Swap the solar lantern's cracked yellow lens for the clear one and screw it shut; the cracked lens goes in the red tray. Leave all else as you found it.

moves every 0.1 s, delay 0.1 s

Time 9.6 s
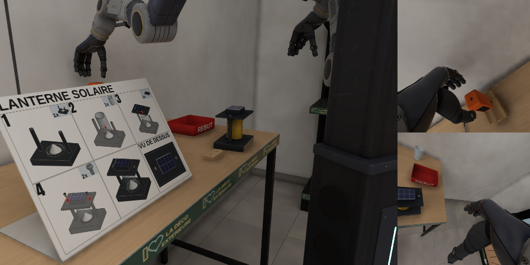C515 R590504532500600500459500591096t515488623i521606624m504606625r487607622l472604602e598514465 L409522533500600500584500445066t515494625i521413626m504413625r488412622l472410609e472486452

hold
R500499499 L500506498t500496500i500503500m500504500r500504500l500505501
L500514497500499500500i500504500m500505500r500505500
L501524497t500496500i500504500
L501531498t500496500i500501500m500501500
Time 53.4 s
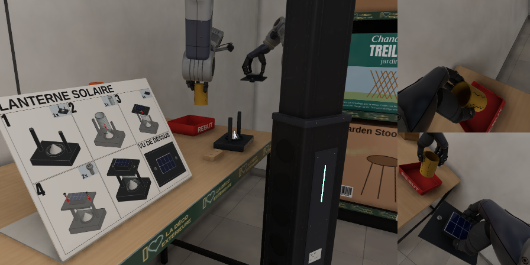C515 R565530618500600500406500533044t515515624i520574625m504574625r488574621l472570610e589511544 L501544586500600500545500410050t515487624i521421625m504422625r488429622l472427609e499514487

L481523490501509500500
L493517495
L499509498
hold
hold
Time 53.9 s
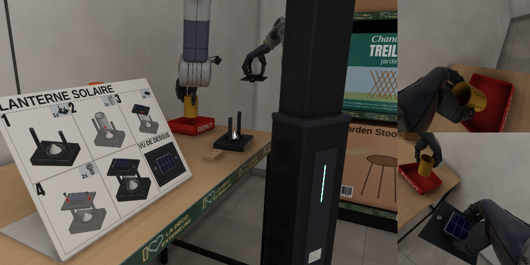C515 R565530618500600500406500533044t515515624i520574625m504574625r488574621l472570610e589511544 L492555582501600501532501405050t515487624i521421625m504422625r488429622l472427609e497516479

hold
L500505498
L500511498
L500519498
L500523499499500500500
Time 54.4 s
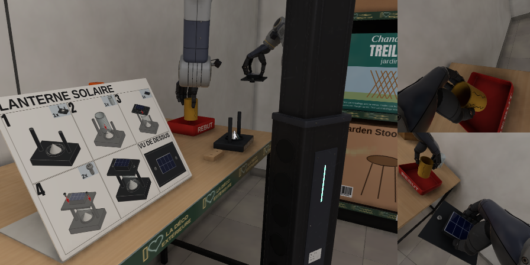C515 R565530618500600500406500533044t515515624i520574625m504574625r488574621l472570610e589511544 L492559582500600501532501405050t515487624i521421625m504422625r488429622l472427609e497516478

L500522499
L499516499
L499511498
L499507498t501484498i500510499m500506499
L500503499t500495500i500503500m500502500
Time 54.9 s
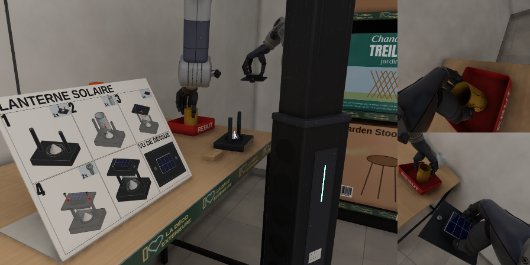C515 R565530618500600500406500533044t515515624i520574625m504574625r488574621l472570610e589511544 L492569582500600500532499405050t515487624i521421625m504422625r488429622l472427609e497516478

Lt500501500i500499500m500499500r500499500l500499500
Lt500502500i500498500m500498500r500497500l500497500
Lt500503500i500497500m500497500r500496500l500496500
Lt500504500i500496500m500496500r500495500l500495500
Lt500509500i500490500m500489500r500482500l500482498
Lt500507500r500483500
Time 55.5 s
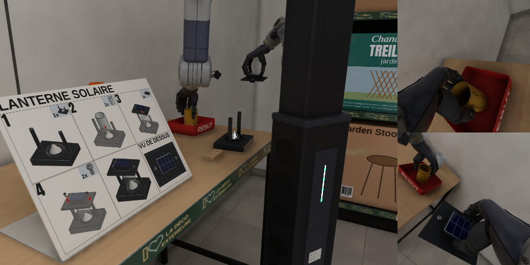C515 R565530618500600500406500533044t515515624i520574625m504574625r488574621l472570610e589511544 L492569582500600500532499405058t515491624i521417625m504419626r488425622l472423609e497516478

hold
Lt500501500
hold
hold
L500492498
L500483498
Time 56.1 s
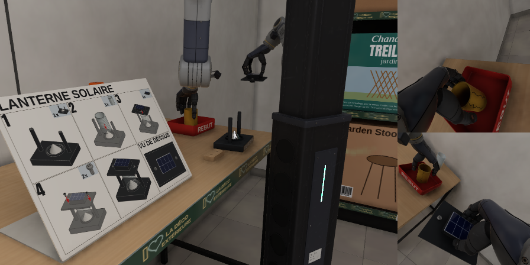C515 R565530618500600500406500533044t515515624i520574625m504574625r488574621l472570610e589511544 L492569582500600500532500405074t515498624i521409625m504409626r488408622l472406607e497516478

L499472499
L495465500500499500500i500499500m500499500r500499500
L480469503500496500500
L465479506500494500500
L456488508500492500500
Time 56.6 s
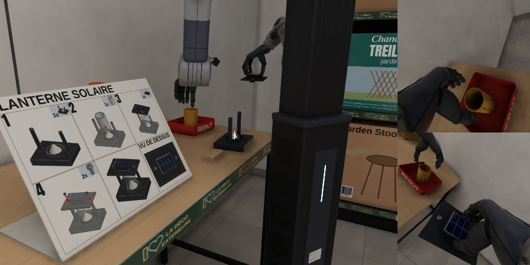C515 R565530618500600500406500533044t515515624i520574625m504574625r488574621l472570610e589511544 L489555583500600500534500406075t515498624i521408625m504408626r488408622l472406607e496516480

L452494508500491500500
L451496508500490500500
L451495509500490501500
L451495509500490501500
L452497508500490501500
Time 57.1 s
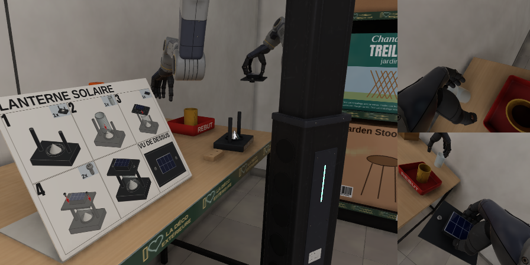C515 R565530618500600500406500533044t515515624i520574625m504574625r488574621l472570610e589511544 L463551589500600499550499413075t515498624i521408625m504408626r488407622l472406607e492512490

L455503507501491501500
L461509506501492501500
L477514503m500499500
L493515500
L501510498
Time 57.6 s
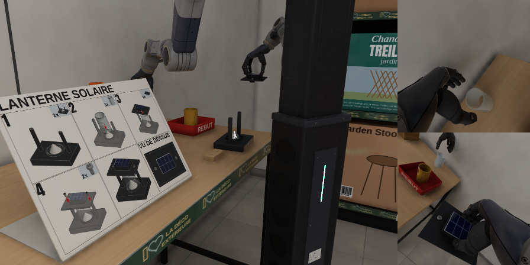C515 R565530618500600500406500533044t515515624i520574625m504574625r488574621l472570610e589511544 L442555594500600499562500421075t515498624i521408625m504408626r488407622l472406607e485506499

L502503498500500500500
hold
hold
L500505500t500496500i500504500m500504500r500504500l500503501
L501512500501499500500t500497500i500502500m500501500
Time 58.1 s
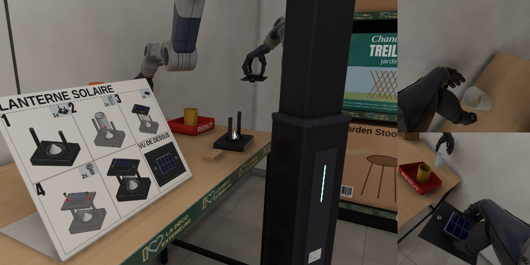C515 R565530618500600500406500533044t515515624i520574625m504574625r488574621l472570610e589511544 L442557594500600499562500421075t515498624i521408625m504407626r488407622l472406607e485506499

L501520499t501490500i500505500m500503499
L501525499t500496500i500505500m500505500r500505500l500505501
L501521499t500496500i500505500m500505500l500508501
L500513499t500496500i500505500m500505500r500505500l500507501
L500506499i500505500m500505500r500505500l500506500
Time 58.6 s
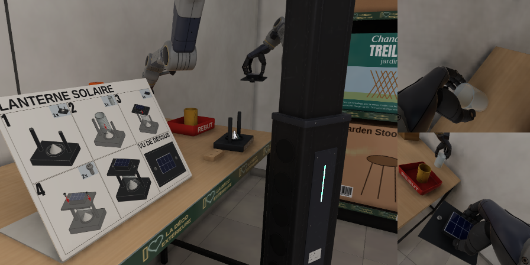C515 R565530618500600500406500533044t515515624i520574625m504574625r488574621l472570610e589511544 L443568594500600500562500422061t515491625i521415625m504414625r488414622l472414609e485506499

L500501498t500496500i500505500m500505500r500505500l500505500
Lt500501500i500505500m500505500r500505500l500504500
Li499500500m500505500r500505500l500505500
Li500499500m500505500r500505500l500505500
Lt500497500i500501500m500501500r500504500l500501500
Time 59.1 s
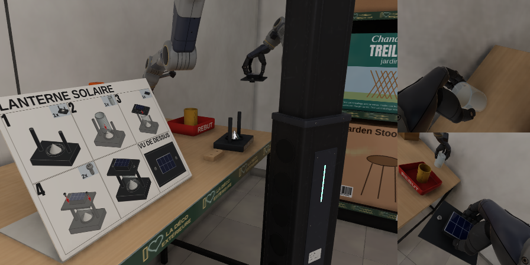C515 R565530618500600500406500533044t515515624i520574625m504574625r488574621l472570610e589511544 L443569594500600500562500422054t515490625i521420626m504421625r488422622l472423609e485506500

Lt500489499i500506499m500501499
Lt501481498i500510499m500503499
Rt501533491i501481495r499496499 Lt501479497i500511499m500506499
hold
L500498499t501480497i499514498m501509498r500502500l500502500
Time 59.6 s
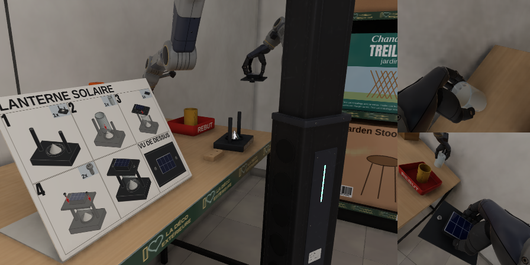C515 R565530618500600500406500533044t515515624i521574625m504574625r487574621l472570610e589511544 L443570594500600500562500422051t515487624i521420625m504421625r488426622l472424609e485506500

L500493499
L500486498
L501477496
L503469493
L509467484
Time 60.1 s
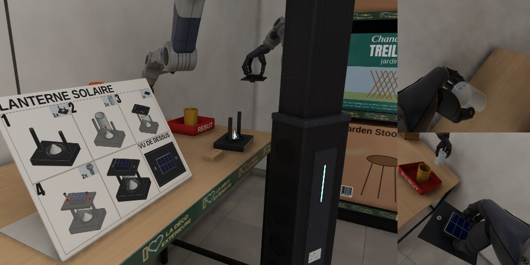C515 R565530618500600500406500533044t515515624i522574625m504574625r487575621l472570610e589511544 L443564594500600500562500422051t515487624i521421625m504421625r488428622l472426609e486507498

L514469476
L516473471
L515477472
L512484479
L508490487
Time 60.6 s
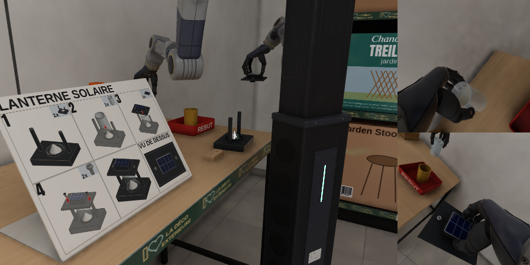C515 R565530618500600500406500533044t515515624i522574625m504574625r487575621l472570610e589511544 L449548582499600501563501422051t515487624i521421625m504421625r488428622l472426609e490513488

L504495493
hold
hold
hold
B499500500
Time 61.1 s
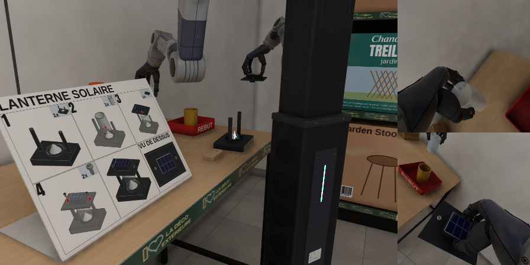C515 R565530618500600500406500533044t515515624i522574625m504574625r487575621l472570610e589511544 L451546579500600500562500422051t515487624i521421625m504421625r488428622l472426609e491514485

B494503497
B483507493
B471513488
B460517484
Ri498481495r501495499 B452521480
